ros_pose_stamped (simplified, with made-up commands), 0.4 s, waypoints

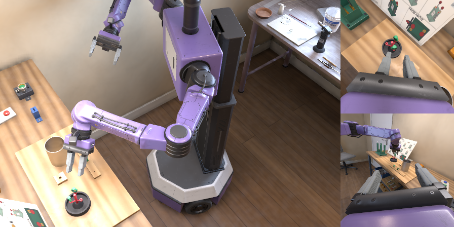R 412 -28 1109, 35 94 -7, 89 -30 35, 94. L 575 437 1016, 32 56 -76, 86 -52 -2, 35. Base. Camera 420 1201 2181, -15 -62 -77, -97 22 1
right_pose: {position: {x: 0.4120, y: -0.0277, z: 1.1089}, orientation: {x: -0.517, y: -0.517, z: -0.620, w: 0.285}}
right_gripper: {position: 0.0940}
left_pose: {position: {x: 0.5754, y: 0.4374, z: 1.0158}, orientation: {x: -0.819, y: -0.458, z: -0.297, w: 0.179}}
left_gripper: {position: 0.0345}
base: {forward: 0.0000, left: 0.0000, turn_left: 0.000}

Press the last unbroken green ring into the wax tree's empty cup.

right_pose: {position: {x: 0.4122, y: -0.0280, z: 1.1089}, orientation: {x: -0.517, y: -0.517, z: -0.620, w: 0.285}}
left_pose: {position: {x: 0.5541, y: 0.3733, z: 1.0050}, orientation: {x: -0.886, y: -0.311, z: -0.323, w: 0.118}}
left_gripper: {position: 0.0421}
